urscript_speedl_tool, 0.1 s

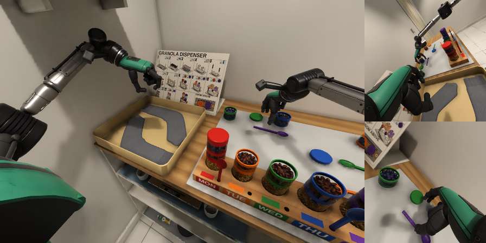R 335 370 486, -1 100 1, 23 0 97, 69, tips 15 5 124, 24 89 125, 6 89 126, -10 40 66, -21 40 59. L -128 227 479, 24 97 -4, -96 24 12, 16, tips 17 -25 106, 17 -68 108, 6 -43 74, -10 -40 66, -22 -39 59. Base. Head 29 31. Camera 439, -4 61 79, 100 6 0

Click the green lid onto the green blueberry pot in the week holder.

speedl(in_tool([0.000, 0.000, 0.000, 0.00, 0.00, 0.00]), a=5) # right
rq_move(72) # right
set_thumb([0.000, 0.000, 0.000]) # right
set_index([0.000, 0.000, 0.000]) # right
set_middle([0.000, 0.000, 0.000]) # right
set_ring([0.000, 0.000, 0.000]) # right
set_little([0.000, 0.000, 0.000]) # right
speedl(in_tool([0.000, 0.000, 0.000, 0.00, 0.00, 0.00]), a=5) # left
rq_move(213) # left
set_thumb([0.000, 0.000, 0.000]) # left
set_index([0.000, 0.000, 0.000]) # left
set_middle([0.000, 0.000, 0.000]) # left
set_ring([0.000, 0.000, 0.000]) # left
set_little([0.000, 0.000, 0.000]) # left
set_base([0.128, 0.110, 0.01])
set_head([0.00, 0.00])
